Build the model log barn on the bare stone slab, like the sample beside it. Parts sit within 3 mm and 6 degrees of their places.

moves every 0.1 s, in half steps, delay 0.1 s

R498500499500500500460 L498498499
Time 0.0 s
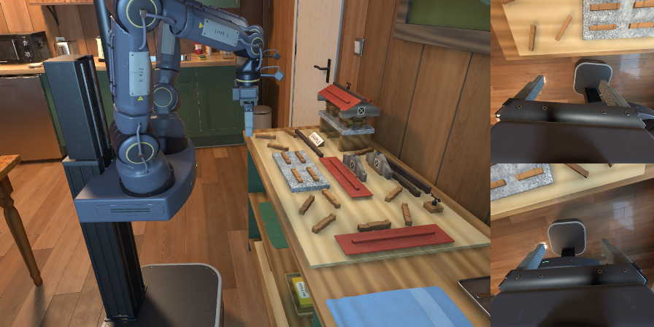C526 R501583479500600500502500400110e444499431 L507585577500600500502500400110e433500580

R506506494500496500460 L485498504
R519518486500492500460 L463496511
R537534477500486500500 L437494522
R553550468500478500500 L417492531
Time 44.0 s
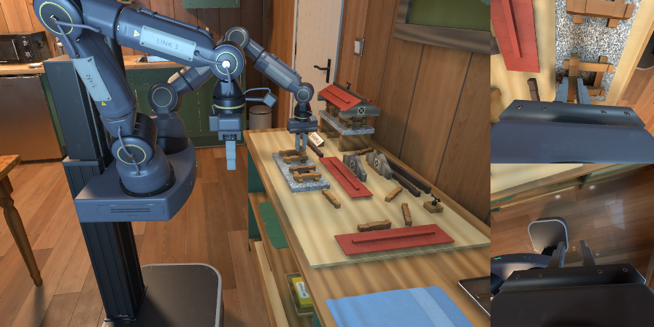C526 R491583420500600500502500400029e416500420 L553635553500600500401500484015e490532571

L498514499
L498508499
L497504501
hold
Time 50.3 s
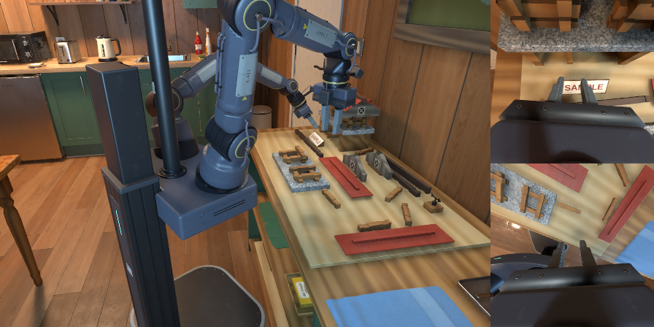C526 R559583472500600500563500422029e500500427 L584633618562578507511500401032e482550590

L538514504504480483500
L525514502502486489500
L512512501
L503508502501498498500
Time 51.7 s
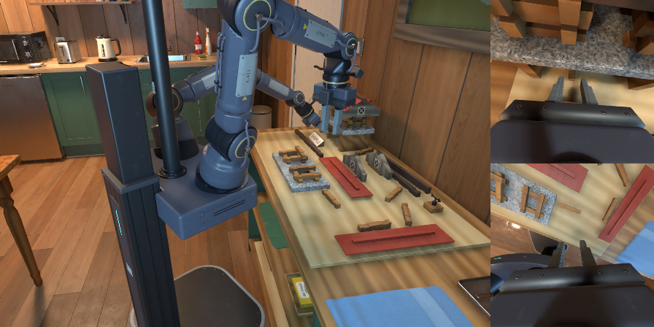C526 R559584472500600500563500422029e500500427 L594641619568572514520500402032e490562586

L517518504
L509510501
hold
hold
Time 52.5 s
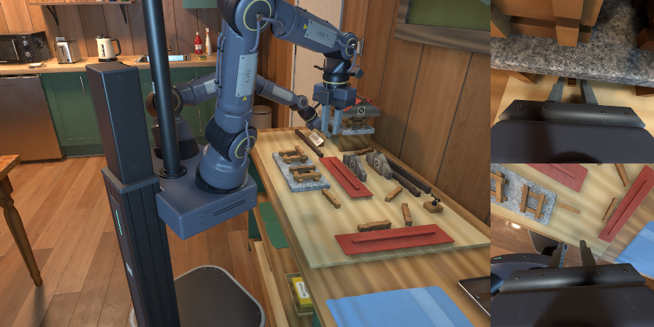C526 R559583472500600500563500422029e500500427 L597644620568572514520500402032e492567585

hold
hold
L496496499
L485486497
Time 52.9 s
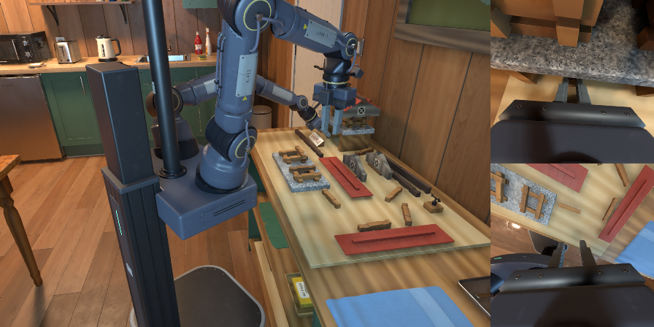C526 R559583472500600500563500422029e500500427 L597645620568572514520500402015e492567586

L472472495
L462462491
L458460491
L456460490
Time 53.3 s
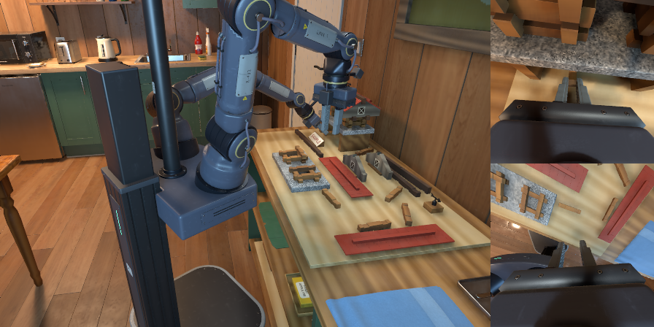C526 R559583472500600500563500422029e500500427 L591639619568572515520501402015e487555587

L451464491
L438474487
L426484484
L420490482
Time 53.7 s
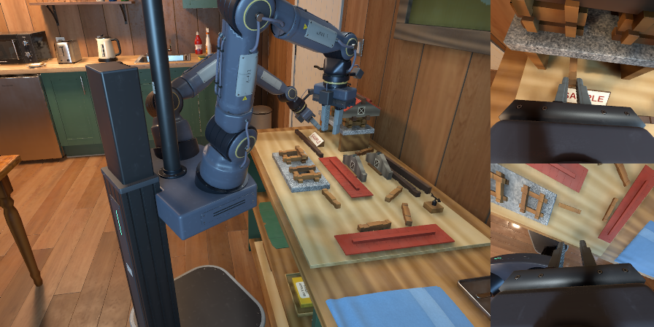C526 R559584472500600500563500422029e500500427 L580633617568572515520501402015e478542589

L421490478499504502500
L435490461499516502500
L451488440500526500500
L473490429498534499500
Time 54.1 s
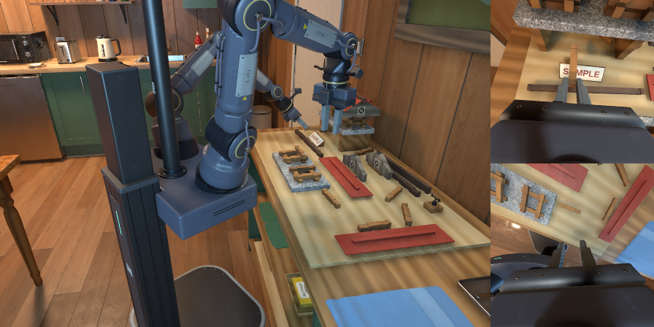C526 R559583472500600500563500422029e500500427 L565631610569572510513501401015e467535594

L488490424498538499500
L495492422500542500500
L496492420500542500500
L497492423500540500500
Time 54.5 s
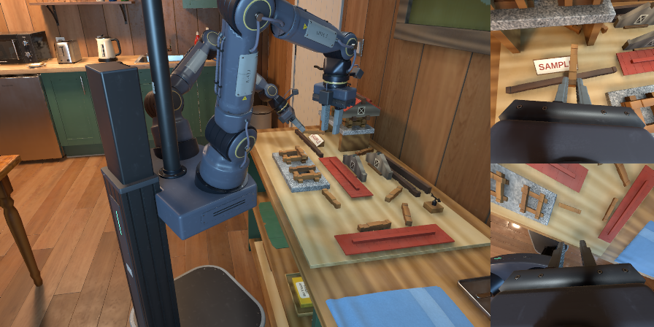C526 R559583472500600500563500422029e500500427 L563629594569572490486501401015e460539600

L497490423500540500500
L495490425498540499500
L494492423498540499500
L494492423500540500500
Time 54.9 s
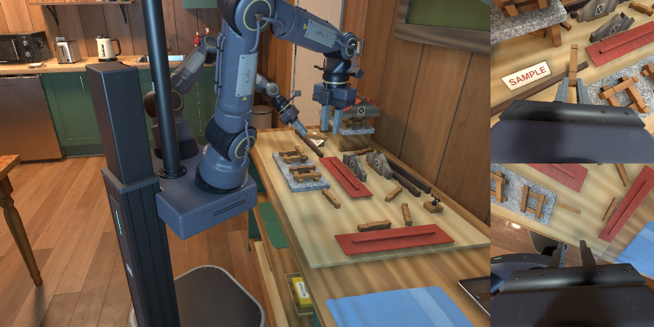C526 R559583472500600500563500422029e500500427 L562628578563572471458500409015e459544604

L494492423500540500500
L493490425500540500500
L493492425500540500500
L493490425500540500500
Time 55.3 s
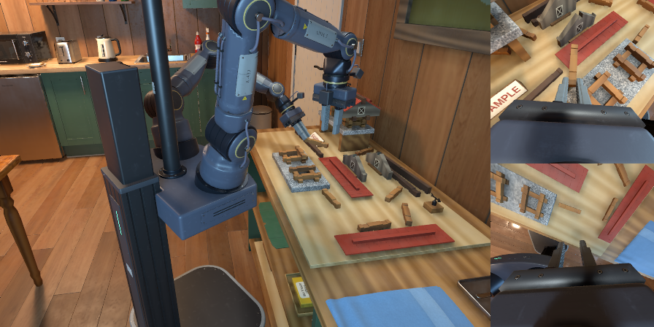C526 R559583472500600500563500422029e500500427 L561626563552572454434500425015e463549604

L491492424500540500500
L492492427500540500500
L492492427498540499500
L490492428497538501500
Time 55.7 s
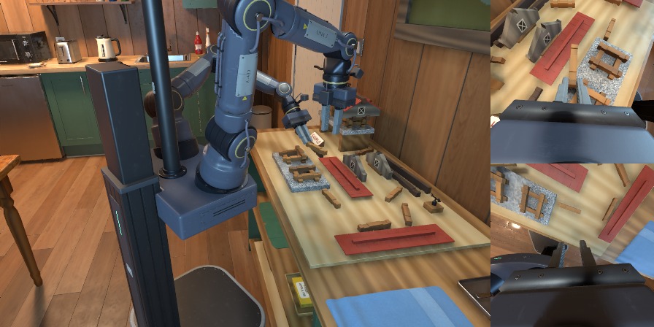C526 R559583472500600500563500422029e500500427 L560625547536572441414500448015e470553602

L492496434500536500500
L491500438500534500500
L491506448500530500500
L492510458500524500500
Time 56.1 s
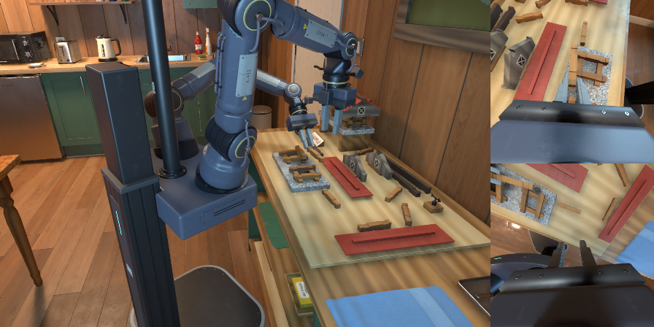C526 R559584472500600500563500422029e500500427 L558624533520572433404500472015e478557597

L495514468500518500500
L496520478500510500500
L496522488500506500500
L498518496
